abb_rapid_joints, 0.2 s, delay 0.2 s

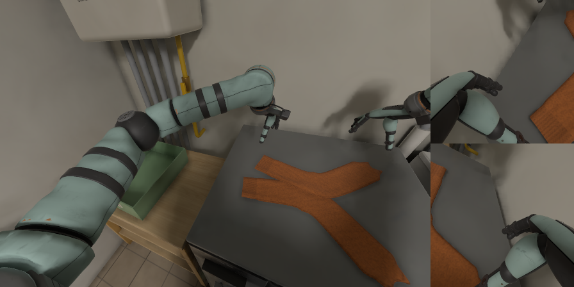R joints 99 52 -73 55 126 -74 0, 700 -206 980, -4 -4 -100, 74 67 -6, 81, tips 13 -10 103, 18 89 104, 3 89 105. L joints 95 44 -61 82 93 -90 69, 642 68 982, -5 1 -100, -96 28 5, 81, tips 13 10 103, 18 -89 104, 3 -89 105. Torso joints 178. Base. Head 24 28. Camera 190 36 1304, 69 35 -63, 39 -92 -9
T_ROB_R: MoveAbsJ [98.9,52.3,-72.8,54.9,126.2,-73.7,0.1], vmax, fine, tool0;
T_ROB_R: g_MoveTo 80.6;
T_ROB_R: Set_thumb [12.7,-10.2,103.4];
T_ROB_R: Set_index [17.8,88.7,104.4];
T_ROB_R: Set_middle [3.4,89.4,105.2];
T_ROB_L: MoveAbsJ [95.1,43.5,-60.6,81.5,93.2,-89.9,69.2], vmax, fine, tool0;
T_ROB_L: g_MoveTo 80.6;
T_ROB_L: Set_thumb [12.7,10.1,103.4];
T_ROB_L: Set_index [17.8,-88.7,104.4];
T_ROB_L: Set_middle [3.5,-88.9,105.2];
Set_torso [177.6];
Set_base [0.0,0.0,0.0];
Set_head [23.6,28.2];

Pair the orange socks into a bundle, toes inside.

T_ROB_R: MoveAbsJ [94.5,51.7,-72.7,56.6,122.4,-68.4,-0.9], vmax, fine, tool0;
T_ROB_R: g_MoveTo 50.5;
T_ROB_R: Set_thumb [12.8,8.8,104.5];
T_ROB_R: Set_index [17.7,69.4,105.5];
T_ROB_R: Set_middle [3.4,69.5,105.3];
T_ROB_L: MoveAbsJ [90.6,42.7,-61.8,82.9,87.4,-85.7,69.2], vmax, fine, tool0;
T_ROB_L: g_MoveTo 50.1;
T_ROB_L: Set_thumb [12.9,-9.0,104.5];
T_ROB_L: Set_index [17.7,-69.4,105.5];
T_ROB_L: Set_middle [3.5,-69.1,105.3];
